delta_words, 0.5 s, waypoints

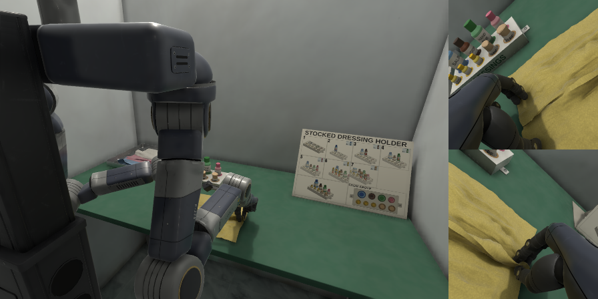R 73 526 687, 2 100 6, 33 -6 94, 0, tips 15 42 123, 24 53 126, 6 58 123, -10 43 56, -22 41 51. L -129 526 754, 1 100 1, -33 1 -94, 62, tips 15 -8 125, 24 -85 126, 6 -85 125, -10 -40 66, -21 -39 59. Base. Camera 541, 1 36 93, 100 -3 0

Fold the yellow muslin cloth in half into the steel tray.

R left 1 down 3 tipaway 0 open 1t501507498i498492497m500499500r500500500l501500501 L left 1 down 3 tipaway 0 open 34t500521498i500487500m501479500l499500500 B500500500
